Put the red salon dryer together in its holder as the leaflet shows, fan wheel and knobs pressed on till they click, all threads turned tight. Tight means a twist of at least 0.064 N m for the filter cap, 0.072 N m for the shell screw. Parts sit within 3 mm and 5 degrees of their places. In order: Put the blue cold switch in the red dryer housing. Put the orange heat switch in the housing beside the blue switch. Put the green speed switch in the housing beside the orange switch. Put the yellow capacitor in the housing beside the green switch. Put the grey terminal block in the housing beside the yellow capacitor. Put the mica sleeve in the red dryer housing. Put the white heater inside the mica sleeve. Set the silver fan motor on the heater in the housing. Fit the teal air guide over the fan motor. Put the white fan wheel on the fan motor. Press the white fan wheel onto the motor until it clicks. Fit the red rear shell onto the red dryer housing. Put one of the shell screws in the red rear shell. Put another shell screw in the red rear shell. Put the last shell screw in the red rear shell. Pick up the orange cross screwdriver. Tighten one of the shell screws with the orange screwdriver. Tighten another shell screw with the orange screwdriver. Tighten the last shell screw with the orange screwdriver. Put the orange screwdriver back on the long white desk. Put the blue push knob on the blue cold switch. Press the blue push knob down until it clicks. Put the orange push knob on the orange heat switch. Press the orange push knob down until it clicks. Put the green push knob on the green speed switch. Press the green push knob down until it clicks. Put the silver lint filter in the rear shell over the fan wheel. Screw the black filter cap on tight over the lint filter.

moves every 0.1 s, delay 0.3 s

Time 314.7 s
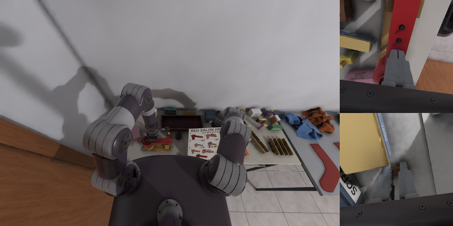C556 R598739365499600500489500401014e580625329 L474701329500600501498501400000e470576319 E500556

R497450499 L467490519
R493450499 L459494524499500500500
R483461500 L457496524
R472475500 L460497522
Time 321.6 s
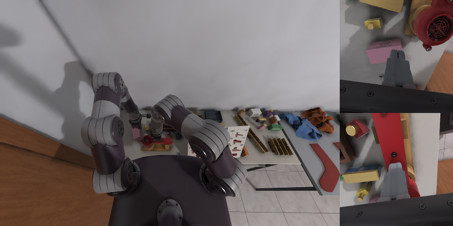C556 R480705329500600500498500400000e499584311 L445694349500600500498500400000e446572329 E500556

R502507499 L500495501
R502501499 L501491502500498500500
R501496499 L503493507500493500500
R501492499 L506498512500488500540
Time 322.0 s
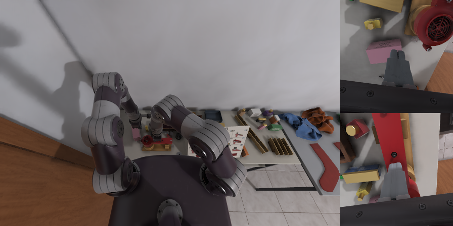C556 R480705329500600500498500400000e499583311 L445694349500600500498500400000e446571329 E500556

R502488499 L510507518500481500540
R503488500 L513515524500474501540
R507490509 L515520528500470501514
R512493520 L515523531501469500500
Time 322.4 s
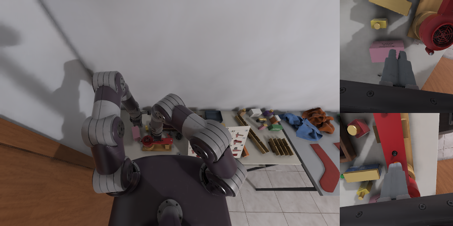C556 R481702328500600500498500400000e500580309 L447694354500600500517500401036e449572329 E500556

R519500531 L515524532501469500500
R525506539 L515523531501469500500
R532509542 L514522529501470501500
R538510540 L513520527501472501500
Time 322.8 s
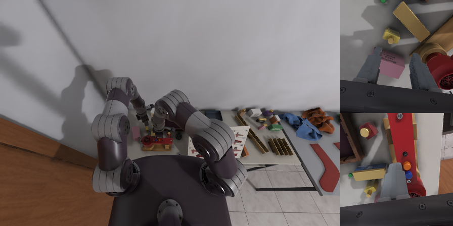C556 R486700337500600500498500400000e505580314 L454704368500600499560499420050e453585336 E500556

R543510537 L512516523501476500500
R547510533 L509513517501481500500
R547509528 L506509511501488500500
R544508523 L504505507501493500500
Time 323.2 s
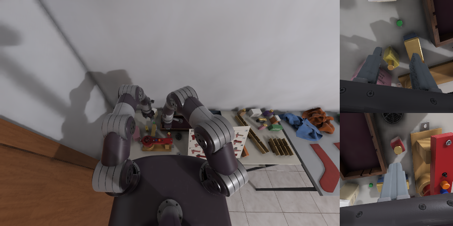C557 R501704354499600499498499400000e517586324 L459713380500600499587500451050e457599340 E500556

R537507516 L502501503501497500500
R529505512 L500499500501499500500
R520503508
R512502504 L500499499
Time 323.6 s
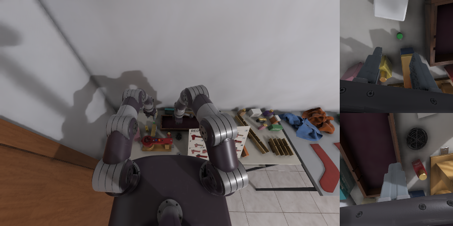C557 R519708365499600499498499400000e529591331 L461716383500600499593500463050e457604340 E500556

R505501501
hold
hold
hold
